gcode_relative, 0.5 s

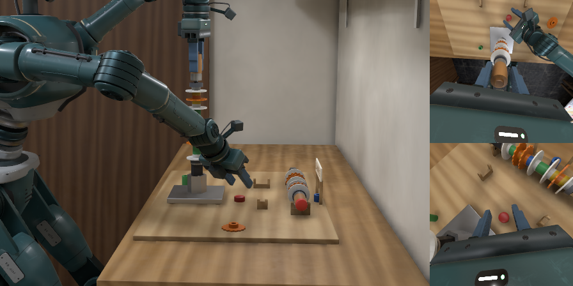R 560 -20 64, 40 59 -70, 83 -56 0, 45. L 448 5 354, -1 2 -100, -17 -99 -2, 39. Base. Camera 608 -1625 453, -7 98 -18, 100 7 0

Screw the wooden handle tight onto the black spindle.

T2 G91 G1 X0.2 Y1.0 Z0.4 A0.1 B-1.5 C59.8 S39.4
